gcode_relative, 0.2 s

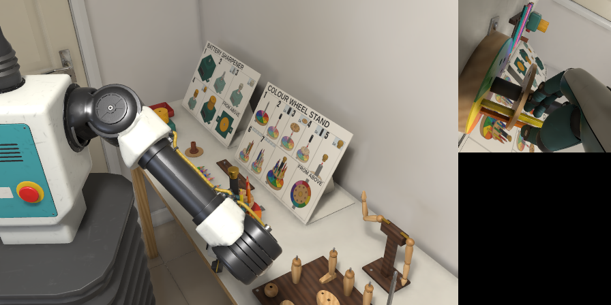R 291 -390 895, 74 -63 -24, 66 75 8, 16, tips 15 31 125, 24 62 126, 7 62 126, -10 41 64, -21 39 58. Base. Camera -733 -423 1746, 83 5 -55, 2 -100 -5

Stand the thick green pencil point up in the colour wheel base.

G91 G1 X-0.5 Y-0.1 Z-0.3 A0.0 B0.0 C0.0 S14.6
M100 (index) -0.9 -0.8 -0.9
